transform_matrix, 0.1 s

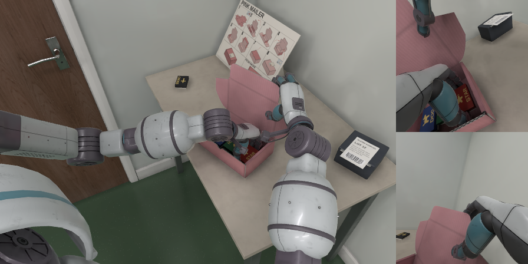R 798 -86 241, 39 68 -63, 66 27 70, 77, tips 22 9 153, 30 107 154, 6 107 154. L 714 -56 23, 1 0 -100, -100 3 -1, 76, tips 21 -12 153, 30 -110 154, 6 -107 155. Base. Camera 150 -449 864, 45 52 -72, 70 -72 -7
right matrix: -0.640 0.662 0.390 0.798 0.687 0.266 0.676 -0.086 0.344 0.701 -0.625 0.241; gripper: 0.077; thumb: 0.022 0.009 0.153; index: 0.030 0.107 0.154; middle: 0.006 0.107 0.154
left matrix: -0.029 -1.000 0.011 0.714 -1.000 0.029 0.001 -0.056 -0.001 -0.011 -1.000 0.023; gripper: 0.076; thumb: 0.021 -0.012 0.153; index: 0.030 -0.110 0.154; middle: 0.006 -0.107 0.155
base: 0.000 0.000 0.000

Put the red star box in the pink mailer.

right matrix: -0.640 0.662 0.390 0.800 0.687 0.266 0.676 -0.086 0.344 0.701 -0.625 0.241; thumb: 0.021 0.009 0.153; index: 0.030 0.106 0.154
left matrix: -0.029 -0.999 0.023 0.714 -1.000 0.029 0.007 -0.055 -0.007 -0.023 -1.000 0.013; gripper: 0.089; thumb: 0.022 -0.002 0.153; index: 0.030 -0.111 0.154; middle: 0.006 -0.112 0.154
